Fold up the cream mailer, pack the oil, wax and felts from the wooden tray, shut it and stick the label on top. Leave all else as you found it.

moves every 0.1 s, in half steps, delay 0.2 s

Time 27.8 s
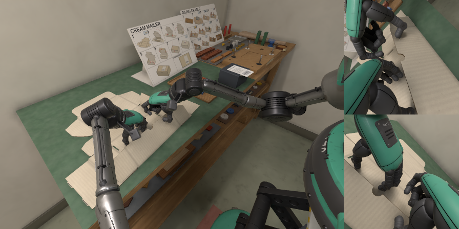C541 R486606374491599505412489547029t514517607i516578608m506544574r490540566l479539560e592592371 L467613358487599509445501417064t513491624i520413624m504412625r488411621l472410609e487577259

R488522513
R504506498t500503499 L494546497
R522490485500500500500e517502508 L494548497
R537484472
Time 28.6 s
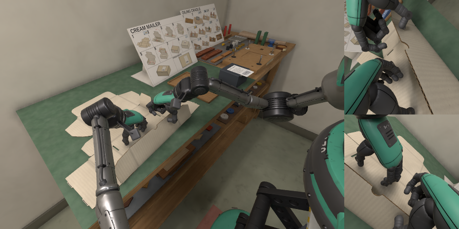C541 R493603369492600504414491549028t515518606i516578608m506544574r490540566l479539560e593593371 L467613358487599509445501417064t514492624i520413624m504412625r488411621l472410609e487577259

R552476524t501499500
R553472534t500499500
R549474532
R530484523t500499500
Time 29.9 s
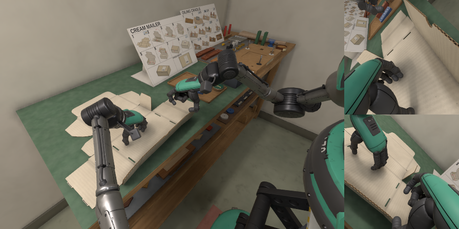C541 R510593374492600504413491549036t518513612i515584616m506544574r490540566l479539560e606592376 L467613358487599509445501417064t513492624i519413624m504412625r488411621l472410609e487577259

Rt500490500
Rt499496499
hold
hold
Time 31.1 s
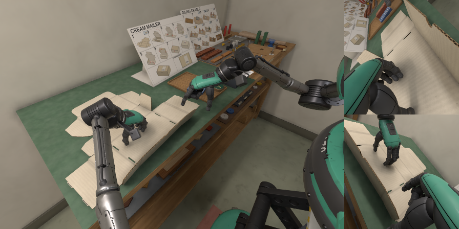C541 R524594380483599500402483509054t515499625i515593626m506544573r490540565l479539558e633585380 L467613358487599509445501417064t513492624i520413624m504412625r488411621l472410609e487577259

R533530526499462507500t500505500i500495500
R516548521499474504500
R499568516t500499500i500501500
R488580513500496500500t500505500i500495500m500500499r500500499l501500499
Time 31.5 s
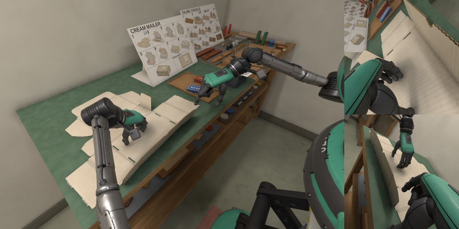C541 R535596385477597494406477476050t515502625i515591626m506544574r490540566l478539560e646578379 L467613358487599509445501417064t514492624i520413624m504412625r488411621l472410609e487577259

R478572515t500501500i500499500m500500501r499500500l501500500
R470574521500500494500m500500501r500500501
R453534530t500499500i499507500r500500501 L494548495
R451508531
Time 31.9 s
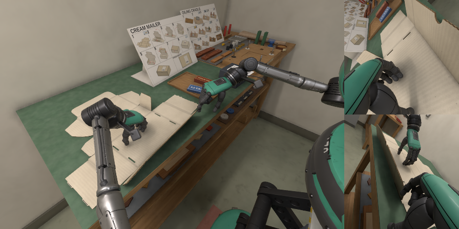C541 R535608387475597492408474471042t515506625i516583626m506544574r490540566l479539559e646582375 L467613358487599509445501417064t513492624i519413624m504412625r488411621l472410609e487577260

R446506529500506497500i499502499
R441502522498514496500t496502500
R442498506498530493500
R447490492498546490500
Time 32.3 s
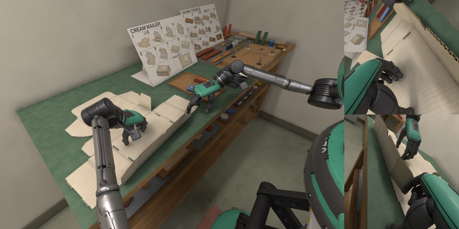C541 R527611392478597493407476472047t517504625i515589626m506544575r490540567l479539560e636584379 L467613358487599509445501417064t513492624i519413624m504412625r488411621l472410609e487577259

R457484476498556487500t501500500
R464480469498560484500t501500500i500501500e457524487
R471478464497560483500e446530482
R475478465497562486500
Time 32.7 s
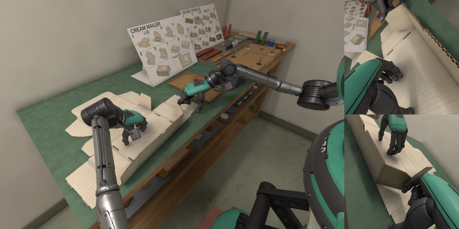C541 R517609391483598497402483499046t514506624i515589625m506544575r490540567l479539560e629587379 L467613358487599509445501417064t513492624i519413624m504412625r488411621l472410609e487577259

R479482464501562493500i500500501
R482488464506562500500
R482494464509562503500i501499500
R482496467509562505500t500501500
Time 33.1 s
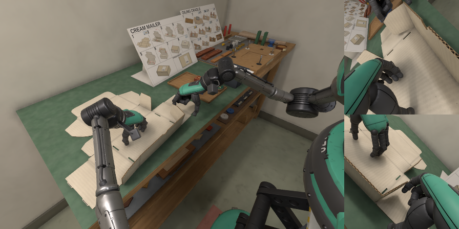C541 R513604383490600501409491541046t515506625i514589625m506544575r490540567l479539560e618593375 L467613358487599509445501417064t513492624i519413624m504412625r488411621l472410609e487577259

R481498471509552505500t500503500m500500499r500500499
R482500478506540503500t500509500i500494500m500500497r500500497l500500498
R481504491501522499500t500511500i500491501l500500497
R480506501498508496500t501511499i501490500m500500497r500500497l501500497
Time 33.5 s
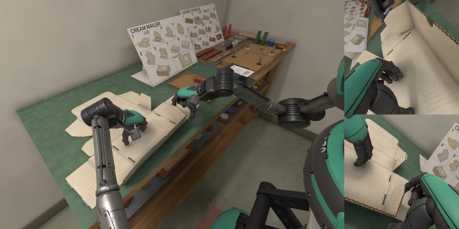C541 R510601377488599512434483574044t515507624i515588625m506544575r490540566l479539560e606598367 L467613358487599509445501417064t513492624i519413624m504412625r488411621l472410609e487577259

R485508505t500496500i500501500m500500502r500500502l500500502
R490508505497498497500t501493500r500500502l500500502
Rt501492500i500506500r500500502
Rt500498500l500500501
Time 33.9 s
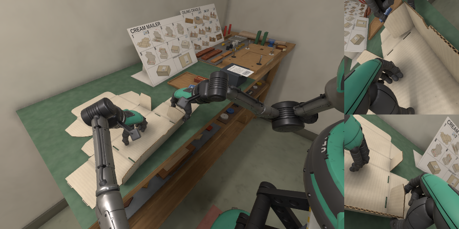C541 R508601375490599513442484580032t515515624i515580626m506544572r490540564l479539557e600599365 L467613358487599509445501417064t513492624i519413624m504412625r488411621l472410609e487577259

R494506503500500500500
Ri500501499
R492506503499500499500i500501500
R485508505496498496500t500505500i500496500m500500499l500500499
R478508506494488495500t501510499i501490500m500500497r500500497l501500497
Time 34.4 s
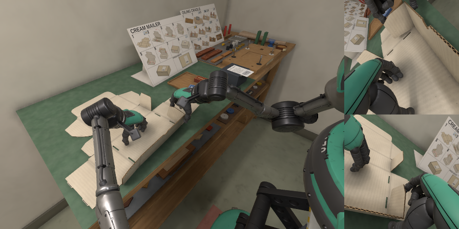C541 R508601375490599512442484580041t515509624i515586625m506544574r490540566l478539560e600599365 L467613358487599509445501417064t513492624i519413624m504412625r488411621l472410609e487577259

R473510502491474492500t501510499i501490500
R473508497488468489500m500500497r500500497l501501497
R474504490487474488500t501506500i501496500m500500497r500500497l501501497
R478502482491484489500t501511499i500492499m500500497
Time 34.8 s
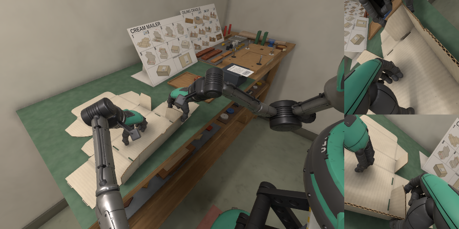C541 R505602375493599508435489575031t515515624i515578625m506544572r490540563l479539557e598598365 L467613358487599509445501417064t513492624i519413624m504412625r488411621l472410609e487577259

R482502481494494492500t501511499i500491499m500500497r500500497l500500498
R485504483t502511499i501492499m500500497r500501497l500500498
R488506486t502510499i501493499m500500497l500500498
R490506488t502509499i501494499m500500497r500501498l500501498
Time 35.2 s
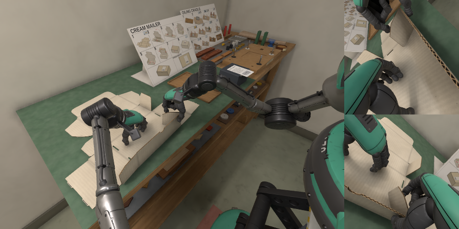C541 R502601372499600501425499566021t514521624i515572625m506544568r490540560l479540554e594596366 L467613358487599509445501417064t513492624i519413624m504412625r488411621l472410609e487577259

R493506488t501508499i500494499
R493506490499500499500t501508499i500495499m500501498r499501499
R493508490i500495499l500501499
R493508493t501503500i500498500r500501499
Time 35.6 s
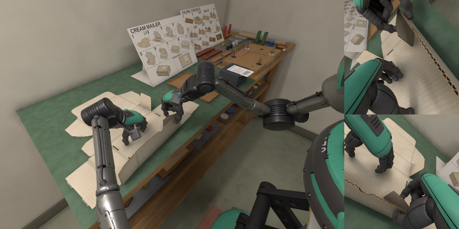C541 R501601368500600500425500566011t515528623i516565624m506544564r490541557l479541552e592597364 L467613358487599509445501417064t513492624i519413624m504412625r488411621l472410609e487577259

Rt501503499i500498500r500502499
R496506504t500501500i500499500r500501500
R498504511t500499500i500500499r500499501
R496504516
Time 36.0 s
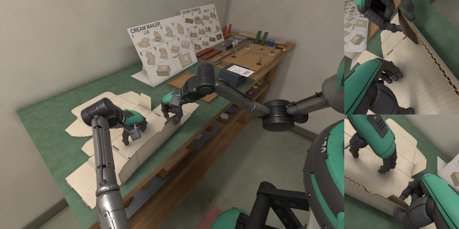C541 R501601366500600500425500566007t514532623i516563624m506545563r490542556l478542551e591597364 L467613358487599509445501417064t513492624i519413624m504412625r488411621l472410609e487577259

R495502520t500499500i500501500
R496502521t499501499
R499500521t499501499
R502498518t499497499i500505500m500500501l500499501
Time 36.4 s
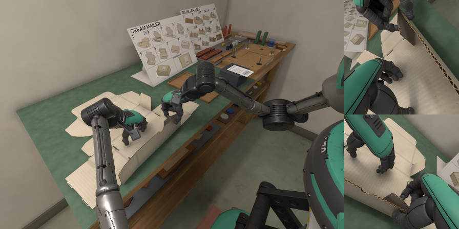C541 R501601368500600500425500566011t515528624i516564624m506545563r490541557l478542551e592597364 L467613358487599509445501417064t513492624i519413624m504412625r488411621l472410609e487577259

R506496517t500491500i500512501m500499505r500500503l500498504
R509494517i500510501m500499506
R513492518t500489501i500513501m500499507r500499503e512494517
R519490518i500506500m500500506r500500502l501499503
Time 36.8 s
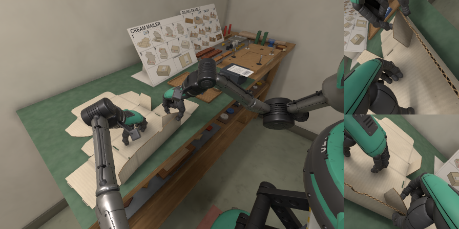C541 R502599371500600500425500566020t514523623i515571624m506544565r490541558l478540552e593596366 L467613358487599509445501417064t513492624i519413624m504412625r488411621l472410609e487577259

R525488515t501494500i500504500r500500502
R527478515t501497500i500502500m500500502r500500502l501499503
R525460518i500503500m500500501r500500502
R516458515i500501500m500500501r500500502l500500502
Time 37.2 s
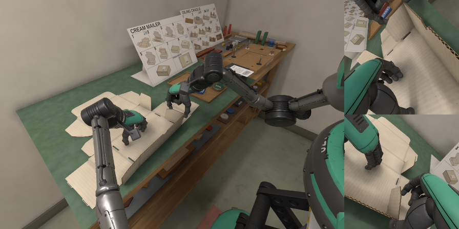C541 R507596374500600500425500566035t515512624i515581625m506544573r490541562l479539556e596595368 L467613358487599509445501417064t513492624i519413624m504412625r488411621l472410609e487577259

R505478510r500500502
Rr500500502
hold
hold
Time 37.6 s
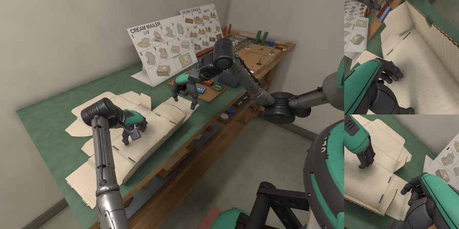C541 R512588376500600500425500566038t515510624i515583625m506543574r490541564l479538559e596594371 L467613358487599509445501417064t513492624i519413624m504412625r488411621l472410609e487577259

hold
Rt500498501i500503501m500500504r500499501
Rt499492501i502509501m499500518r500496510l500500502
Rt500484500i504517500m498519540r498509538l501500524
Rt500482499i505517499m498550544r496543553l498521546
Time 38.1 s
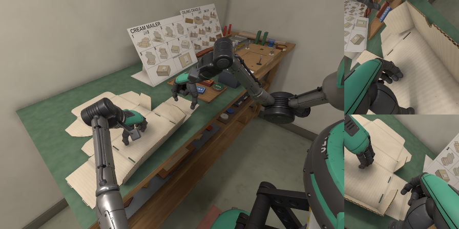C541 R512588376500600500425500566039t515510625i515584625m506543575r490540566l479539559e596594371 L467613358487599509445501417064t513492624i519413624m504412625r488411621l472410609e487577259

Rt500486498i504510499m499559529r497560541l492556541
Ri502505499m500542509r499551515l492560517
Rr501528500l496541496
Rm500505499r501512498l500516494
